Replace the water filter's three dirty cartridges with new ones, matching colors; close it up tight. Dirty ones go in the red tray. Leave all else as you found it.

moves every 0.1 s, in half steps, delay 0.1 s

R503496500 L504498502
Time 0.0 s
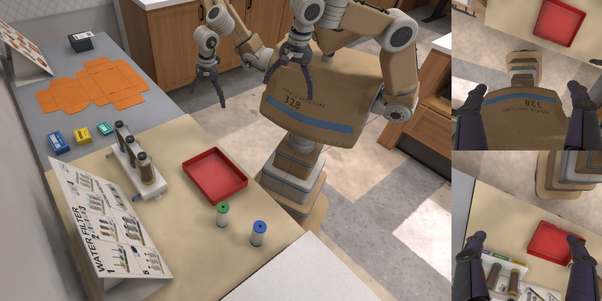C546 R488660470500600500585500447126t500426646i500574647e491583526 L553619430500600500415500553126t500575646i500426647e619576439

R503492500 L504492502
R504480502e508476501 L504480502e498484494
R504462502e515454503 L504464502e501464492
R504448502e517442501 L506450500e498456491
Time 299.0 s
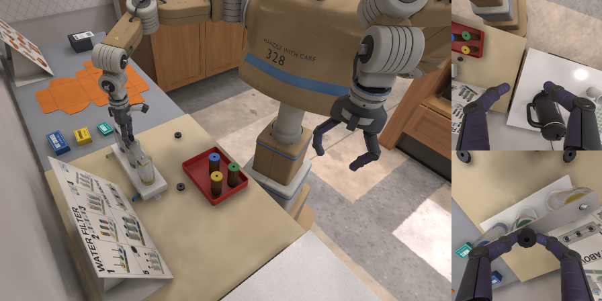C546 R421675428500600500501500400023t500480645i500520646e440585474 L563604344501600500583500444054t500535646i500465647e613533366

R502498499500606500500e505500490
R501498502498606501500
R501496502498604501500e500502497
R501498502499606498500
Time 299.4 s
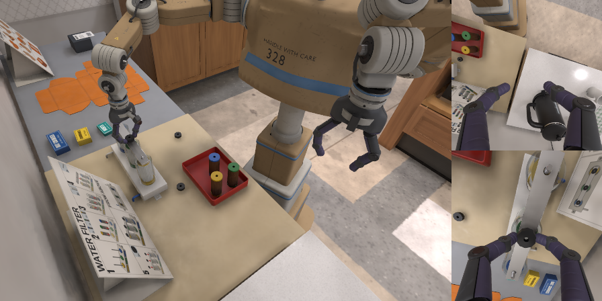C546 R421675428500600500430500429023t500479645i500519646e440585473 L563604344501600500583500444054t500535646i500465647e613533366

R501498502500598500500t500512496i500484495
R501496502500564500500t500504499i500494499
R503498500500524500500t500499500i500501500
R503498500t500497500i500503500
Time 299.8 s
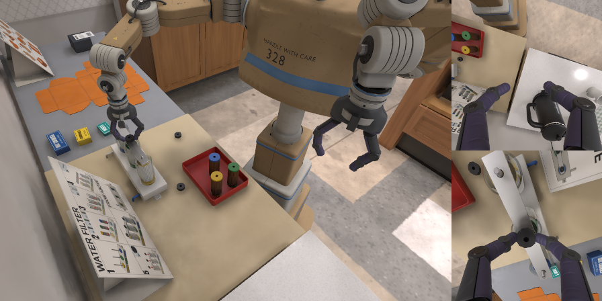C546 R420675428501600500402501479026t500478646i500520646e440586474 L563604344501600500583500444054t500535646i500465647e613533366

Rt500496500i500504500
hold
hold
Ri500503500
Rt500499500
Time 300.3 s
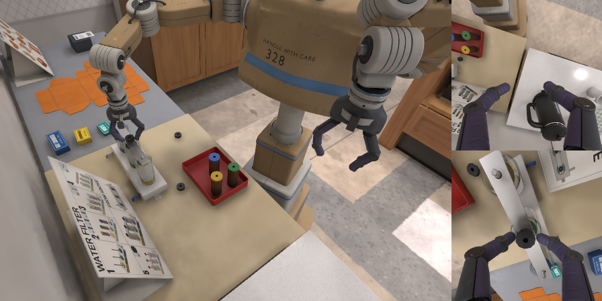C546 R420675428500600500402500479033t500474646i500524646e440586474 L563604344501600500583500444054t500535646i500465647e613533366

R505496503
Ri500502500
hold
hold
R505496503500454500500
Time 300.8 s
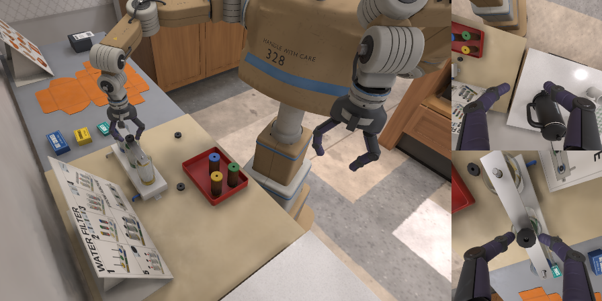C546 R421675428500600500402500479037t500473646i500527646e440586474 L563604344501600500583500444054t500535646i500465647e613533366

R505494503498410501500e500480494
R503494503498394501500 Le493502501
R504496502500392500500
R504496502500390500500
